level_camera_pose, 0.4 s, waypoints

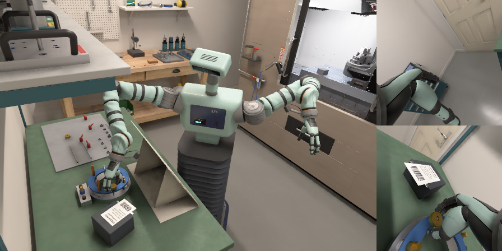R -288 802 834, -1 100 1, -43 1 -90, 36, tips 12 15 104, 20 64 106, 5 64 105. L 515 578 876, 0 100 0, -19 0 98, 81, tips 13 10 103, 18 -89 104, 3 -90 105. Base. Camera 882, 2 50 87, 100 -5 0
R428701459499600501457501410036t500500500i500500500m500500500 L629644469500600500481500598081t500500500i500500500m500500500 B500500500

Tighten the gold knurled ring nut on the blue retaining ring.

R427701459500600501521501402036 L629645469500600500482500598081
